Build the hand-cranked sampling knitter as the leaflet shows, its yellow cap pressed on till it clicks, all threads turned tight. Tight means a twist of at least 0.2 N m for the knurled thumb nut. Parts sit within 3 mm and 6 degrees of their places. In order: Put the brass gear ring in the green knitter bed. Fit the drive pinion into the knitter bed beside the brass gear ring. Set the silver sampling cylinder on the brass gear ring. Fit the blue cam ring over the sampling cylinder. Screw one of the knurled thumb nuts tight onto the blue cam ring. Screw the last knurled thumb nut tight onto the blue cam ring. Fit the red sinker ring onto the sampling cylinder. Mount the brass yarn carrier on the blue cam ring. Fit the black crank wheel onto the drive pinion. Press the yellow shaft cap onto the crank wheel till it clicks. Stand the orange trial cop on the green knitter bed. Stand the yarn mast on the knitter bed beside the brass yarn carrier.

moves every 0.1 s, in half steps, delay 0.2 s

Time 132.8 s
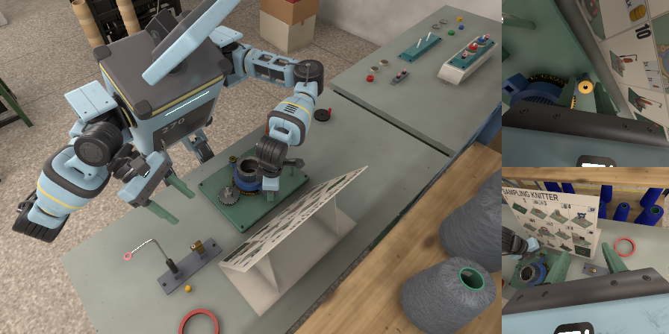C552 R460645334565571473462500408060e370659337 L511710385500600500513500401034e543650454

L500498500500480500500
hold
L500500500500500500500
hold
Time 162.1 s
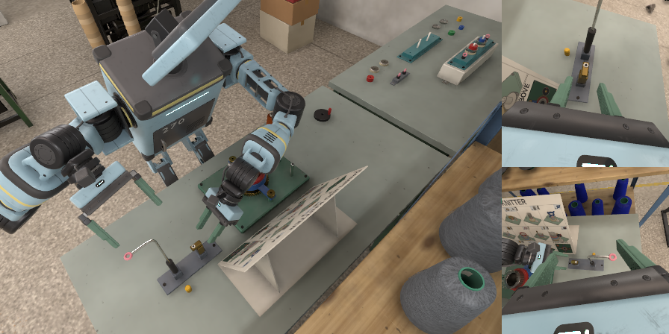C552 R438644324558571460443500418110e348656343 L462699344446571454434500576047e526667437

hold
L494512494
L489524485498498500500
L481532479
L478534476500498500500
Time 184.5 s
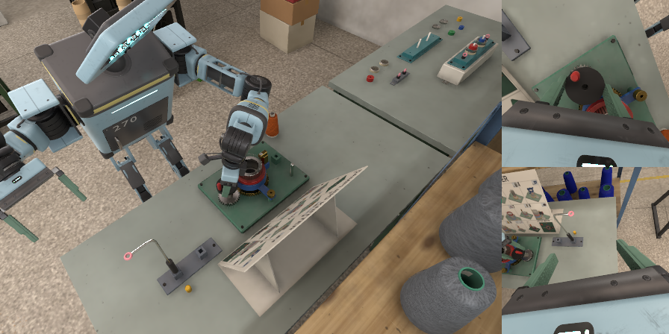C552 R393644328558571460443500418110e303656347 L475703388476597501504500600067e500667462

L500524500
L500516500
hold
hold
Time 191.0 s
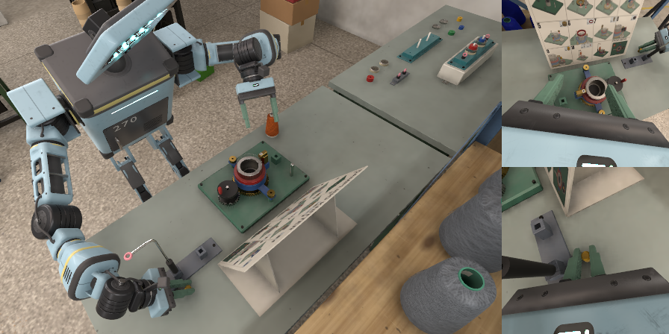C552 R452720314563571531544500410016e360684349 L506662417519570431403500474079e513660520

R500464500
R500466500
R500478500
hold
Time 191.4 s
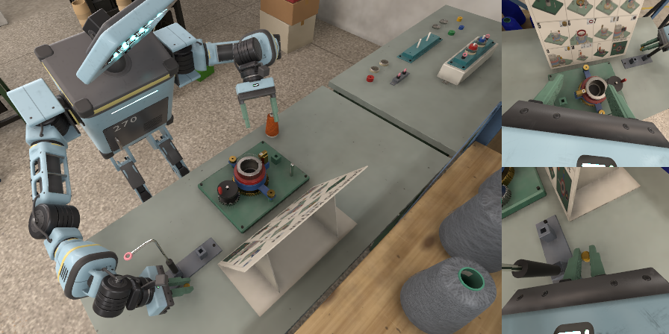C552 R452713314563571531544500410016e359681347 L506662417519570431403500474079e513660520

hold
R486494495
R467490490
R437498482500498500500
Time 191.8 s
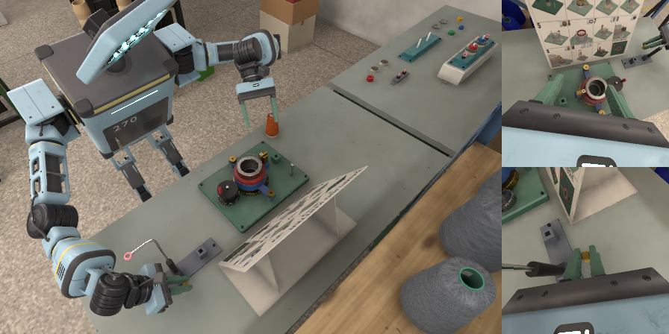C552 R452712314563571531544500410016e358681347 L506662417519570431403500474079e513660520

R417510482500496500500
R408510504500494498500
R411502534500492498500
R431490567502490500500
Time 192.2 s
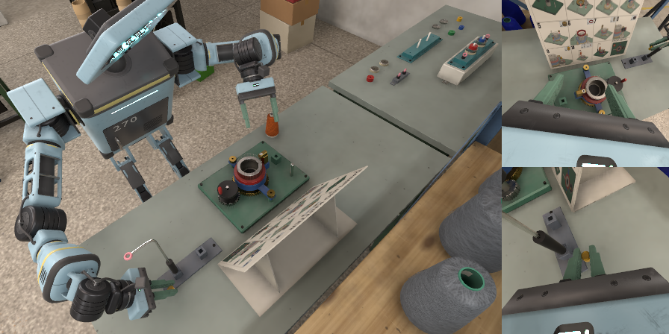C552 R437712311563571532546500411016e343684345 L506662417519570431403500474079e513660520

R456480591502490500500
R477474605500490500500
R492470608500490500500
R511466605502490500500
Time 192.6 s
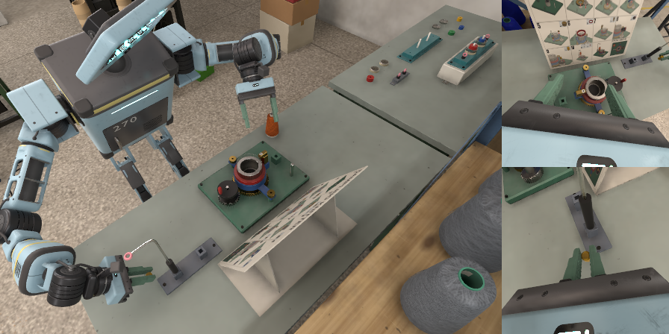C552 R424710326561571536551499414016e324687347 L506662417519570431403500474079e513660520

R529464600502490500500
R548462592502490500500
R560462582502490500500
R571462573500492500500
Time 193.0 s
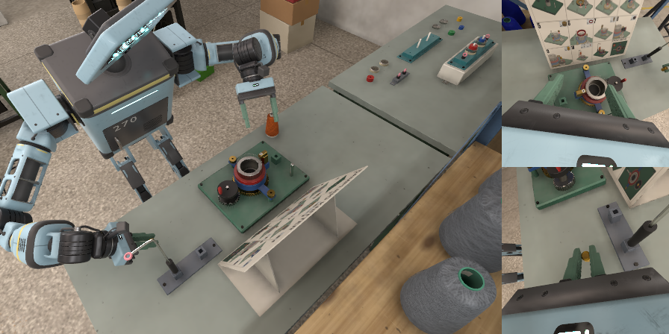C552 R427702348558571540557500418016e325687346 L506662417519570431403500474079e513660520

R579464568500492498500e583488494
R586470558500492498500
R593474549500494500500
R600480539500496500500
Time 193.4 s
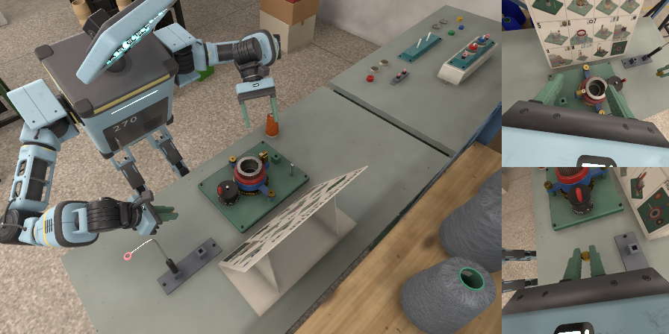C552 R443694364555570544563500422016e343685345 L506662417519570431403500474079e513660520

R602486529
R599494521500498498500
R593500515
R570508509
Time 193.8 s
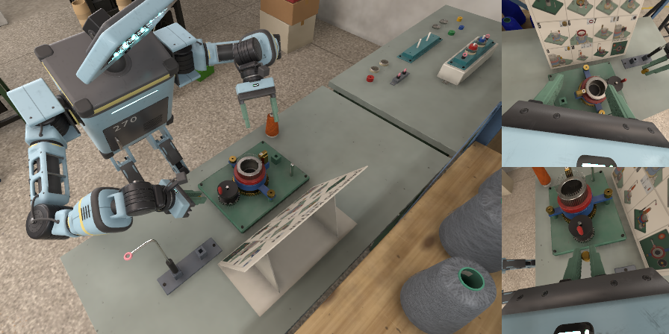C552 R464691373554570546565500424016e366681350 L506662417519570431403500474079e513660520

R544512505498500500500
R520510501
hold
hold
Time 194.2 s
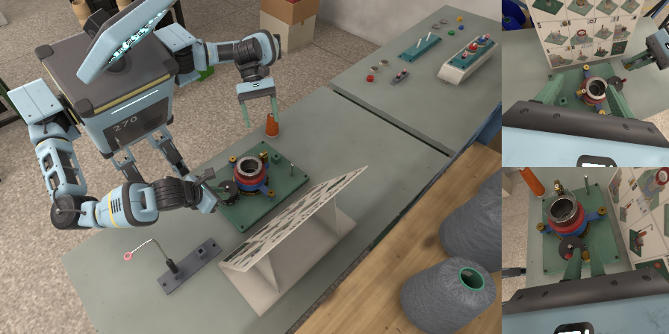C552 R477692375553571547566500425016e376679354 L506662417519570431403500474079e513660520

hold
R499504514
R498510530
R499514544
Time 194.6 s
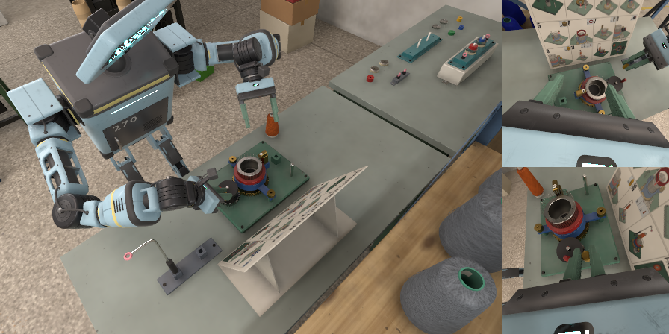C552 R477693377554571546566500425016e375680354 L506662417519570431403500474079e513660520

R498516552
R498518554502500500500
R499516546
R500516526
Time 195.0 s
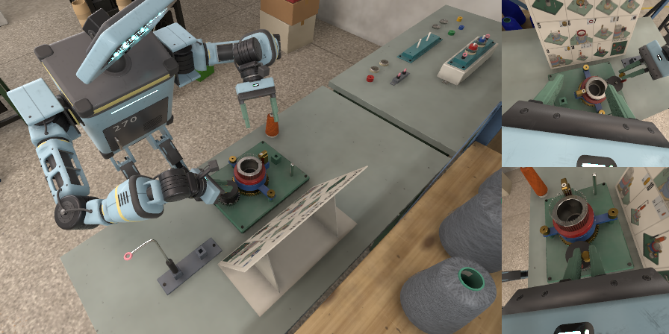C552 R477697388554570547566500425016e375683355 L506662417519570431403500474079e513660521

R499516508
R500514500
R500514500
R500514500
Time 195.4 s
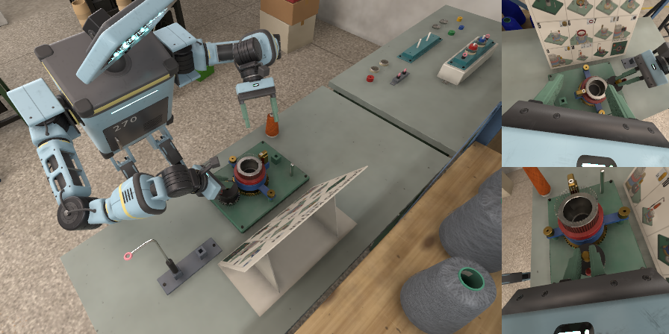C552 R477700390553570547566500425016e375686356 L506662417519570431403500474079e513660520

R500516500
hold
hold
R500510500
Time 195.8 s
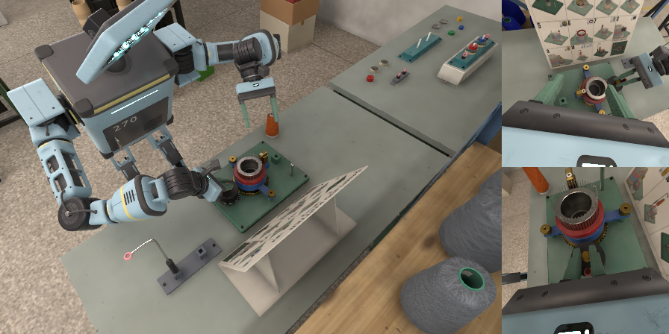C552 R477702390554570547566500425016e374687356 L506662417519570431403500474079e513660520

R502516502
R504522502
R506528504
hold
R504526504
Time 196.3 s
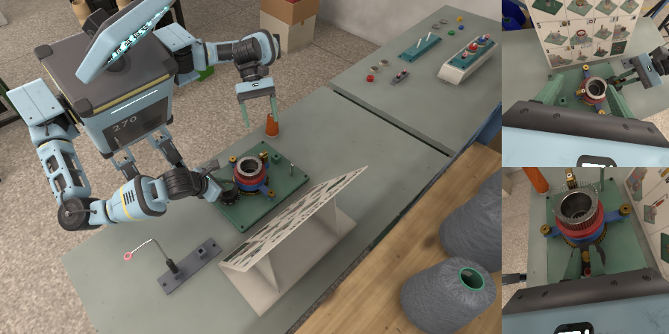C552 R477702390555569547566499425016e374687356 L506662417519570431403501474079e513660520

R504526504
hold
R504524504
R502514502
R498504500
R498500498
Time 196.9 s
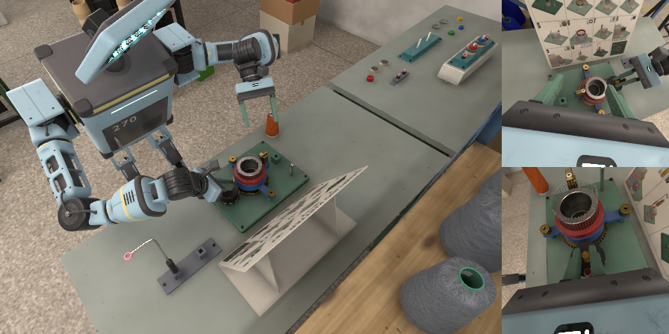C552 R477702390555569547566499425016e374688356 L506662417519570431403501474079e513660521

R498496498
hold
hold
R496496498500500500510
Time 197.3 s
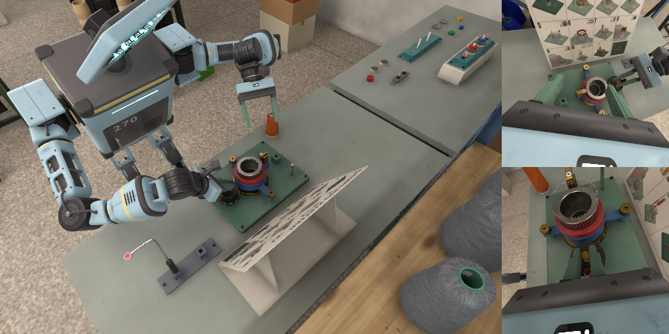C552 R477702390554570547566500425016e374687356 L506662417519570431403500474079e513660521

R496496498500500500507
hold
R500498500
hold
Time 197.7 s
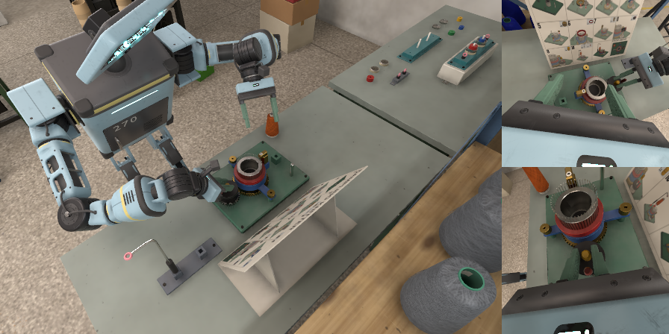C552 R477702390554570547566500425023e374687356 L506662417519570431403500474079e513660520

hold
hold
R492488493 L507508513500500500497
R487472487 L516518527502502500500
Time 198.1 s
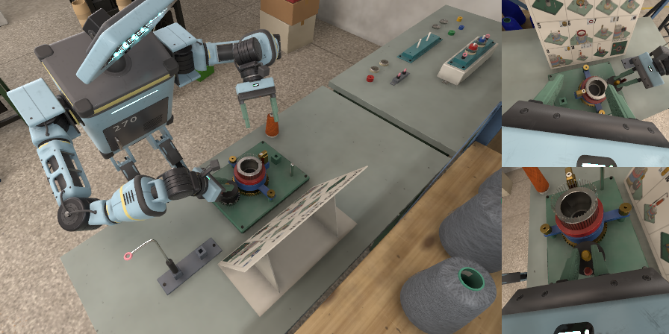C552 R477702390554570547566500425023e374687356 L506662417519570431403500474079e513660520

R483450485 L525530546502506502500
R481432485 L530540562502508502496
R483418485 L529546576504512500500
R485414487 L522548584506516500500
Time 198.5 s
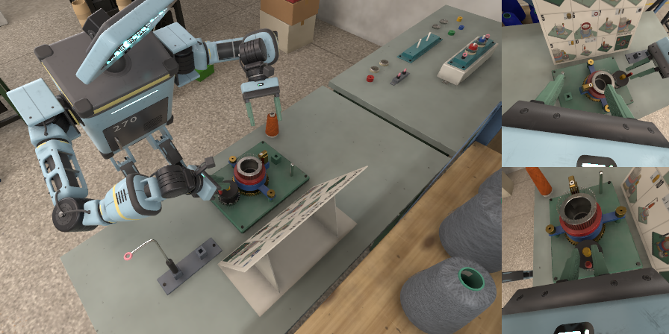C552 R473692386554570547566500425023e372682353 L511668427516571432403500477072e510661534

R485414487 L516548587506518502500
R479420483 L512546589506520502497
R464442467 L508544591506520502500
R449470454 L504542592506518500500
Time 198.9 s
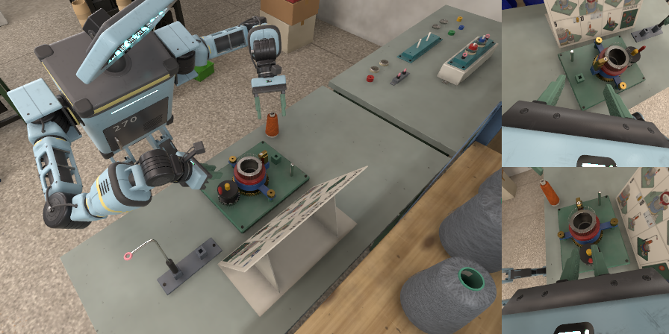C552 R469671383554570547566500425023e373672351 L515679448505575434400500492069e499656556

R449506456 L504542592506516500500e437470564
R460534467 L504544590506514500497
R479542481 L506546583504510500500
R494536494 L505548573502508500500
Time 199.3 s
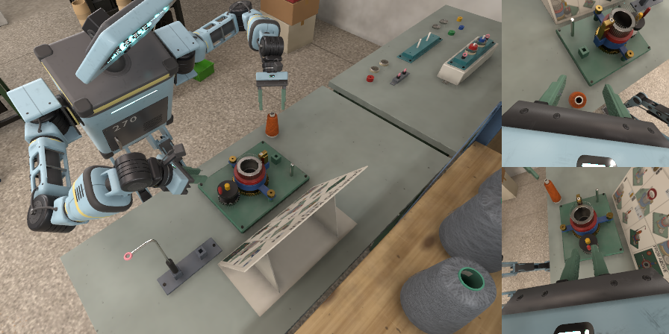C552 R459673374554570547566500425023e363673347 L515688466498577436400500502066e484649571

R500520500 L503542544
L501532518502502500500
L500520504
hold
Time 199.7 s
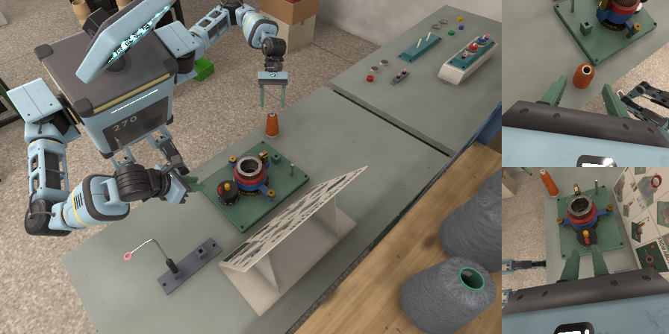C552 R459677374554570547566500425023e361676347 L516697476496577437400500506066e478646575

hold
hold
L499512488
L500524476
L500536470500502500500
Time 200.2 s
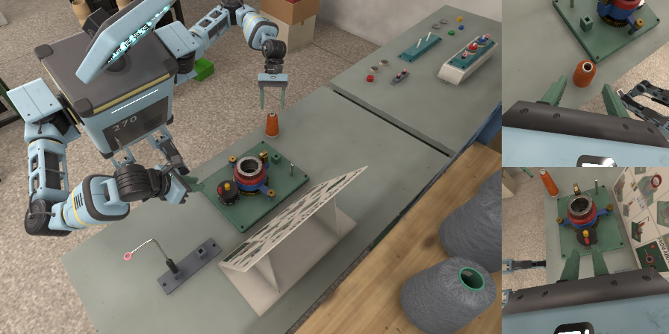C552 R459677374554570547566500425023e361676347 L516698476496578437400500506066e479647575

L500540468
L498534472
L498526478
R500500500 L499518486
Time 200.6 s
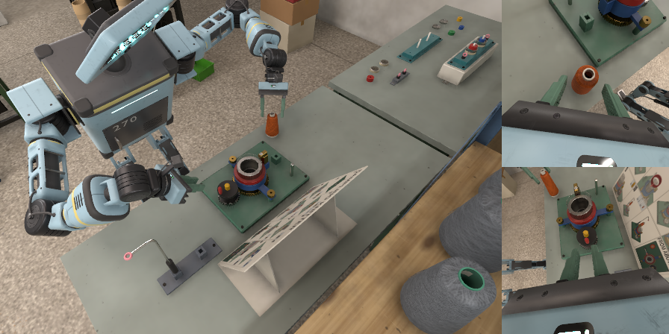C552 R459677374554570547566500425023e361676347 L516705469495578437400500507066e485649570

L499514490
L500508494
hold
hold
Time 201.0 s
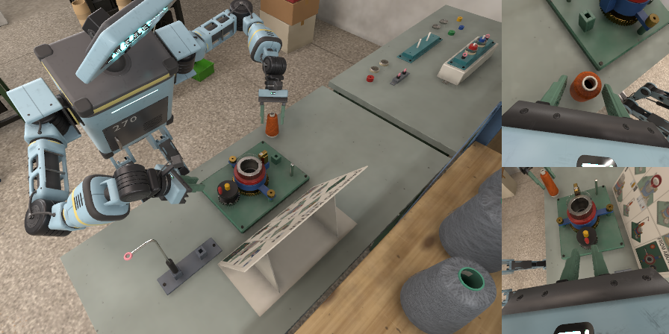C552 R459677374554570547566500425023e361676347 L516709466496578437400500507066e487650569

L500500500500500500476
hold
hold
hold
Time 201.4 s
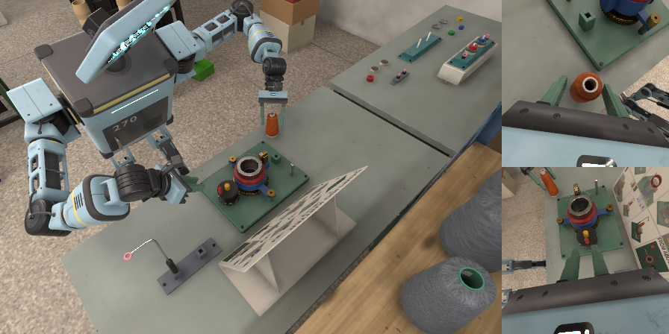C552 R459677374554570547566500425023e361676347 L516709466496578437400500507047e487650569

hold
hold
L498496500
L500484500500500500497
L500470500
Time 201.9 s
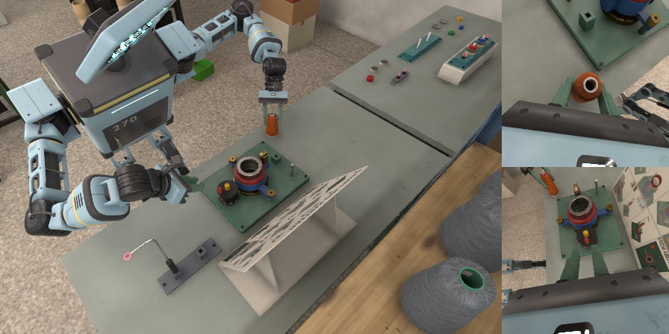C552 R459677374554570547566500425023e361676347 L516709466496578437400500507044e487650569

L500462500
L500464500
L502478500
hold
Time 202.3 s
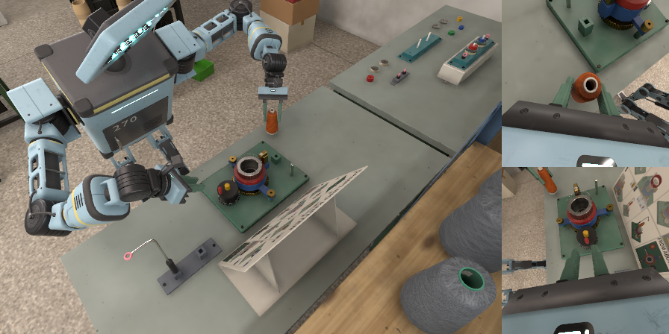C552 R459677374554570547566500425023e361676347 L516703466496578437400500507043e486649569

hold
hold
L500484500
L500470496500498500500
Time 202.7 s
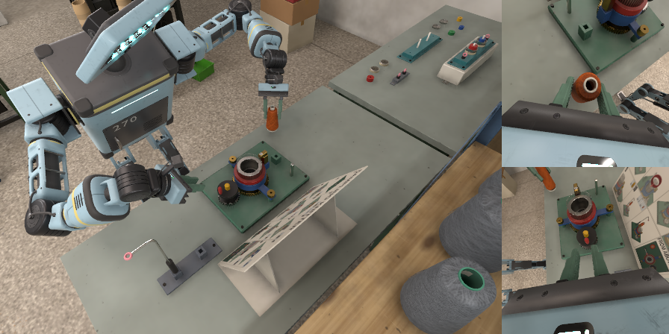C552 R459677374554570547566500425023e361676347 L516701466496578437400500507043e486649569

L506460474500492500500
L514458449500488500500
L521460427500486500500
L524464415500488500500
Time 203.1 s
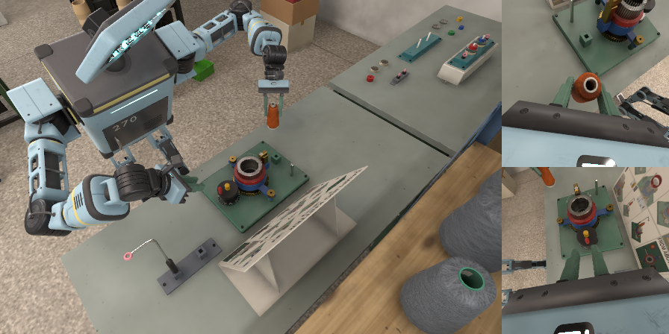C552 R459677374554570547566500425023e361676347 L518692459499578437400500501042e489651566

L524464411500488498500
L524466413500486498500
L524466413500486500500e550528411
L524468413500488500500e545518405
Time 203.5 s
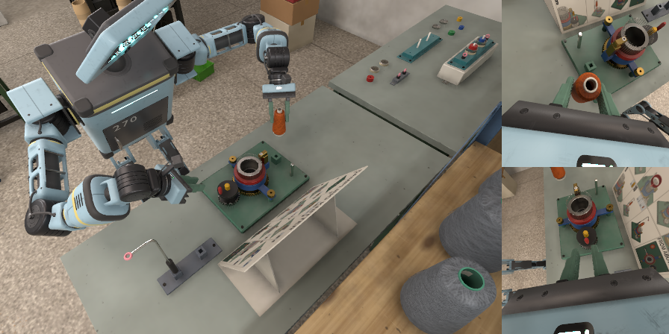C552 R459677374554570547566500425023e361676347 L523686442505578438400500492042e503660549

L522478421500486498500
L516496437500486498500
L510512465498492498500
L503526490498496500500
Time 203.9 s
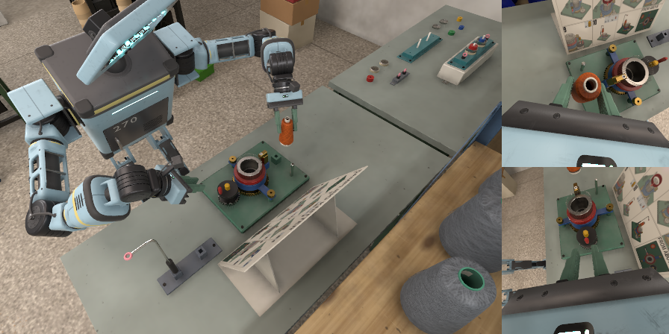C552 R459677374554570547566500425023e361676347 L528681425511578439402500482042e511663531

L500520502
hold
hold
hold
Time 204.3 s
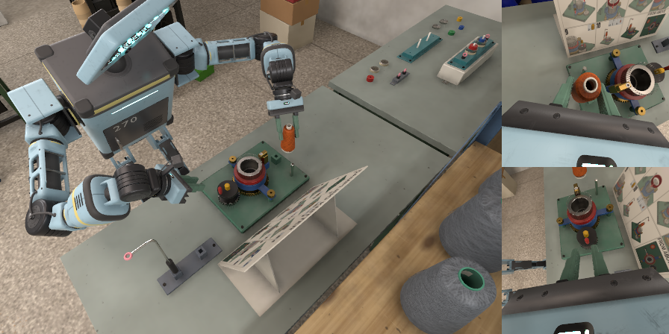C552 R459677374554570547566500425023e361676347 L528685424512578438402500480042e511664531

L503500484
L506500468
L509500453
L512500443
L512502445
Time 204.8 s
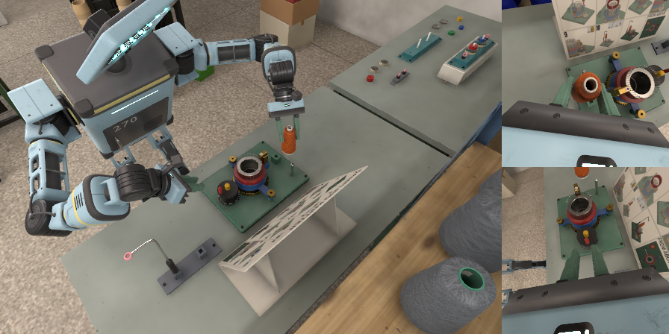C552 R459677374554570547566500425023e361676347 L529685418512578438402500480042e512666524

L509502457
L506506476
L503512492
L500514500
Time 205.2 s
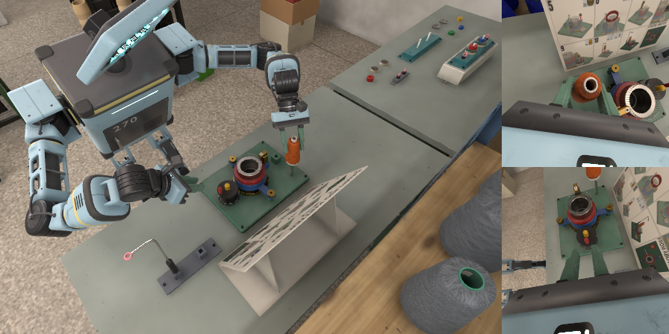C552 R459677374554570547566500425023e361676347 L532686409512578438402500480042e513667515

L500514500
L500514500
L500512502
L500508502
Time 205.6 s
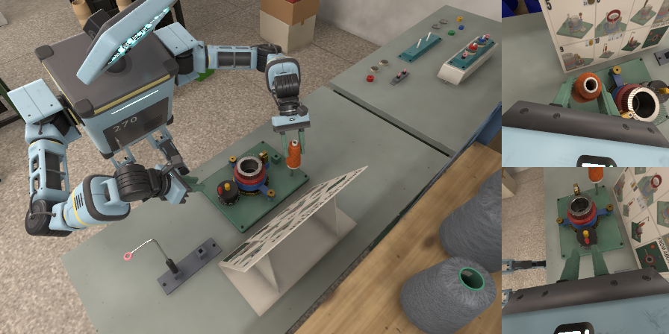C552 R459677374554570547566500425023e361676347 L532689408512578438402500480043e513668515

hold
hold
hold
L500514500
L500528500
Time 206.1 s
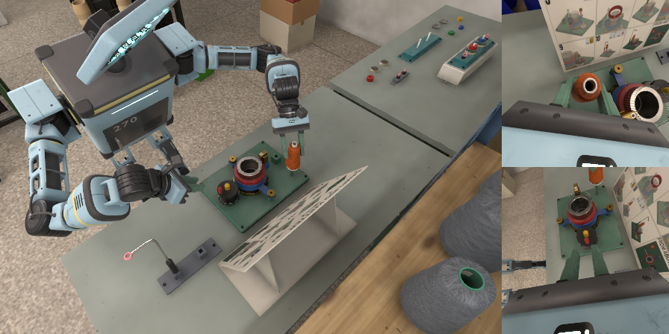C552 R459677374554570547566500425023e361676347 L532690409512578438402500480042e513669515

L500540500
L500544502
L500542502
L500536500
